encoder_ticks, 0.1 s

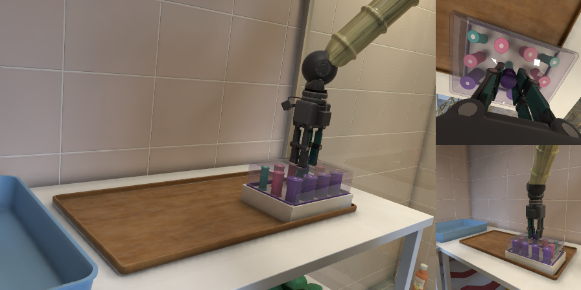R joints 145 32 12 120 122 40 -132, 629 -306 141, 2 0 -100, -13 -99 0, 27. Torso joints 686. Camera 96 612 372, 66 -72 -21, -72 -69 11
3693,2417,2183,3418,3433,2503,551,27,686

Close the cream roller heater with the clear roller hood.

3702,2421,2187,3418,3438,2514,548,46,686
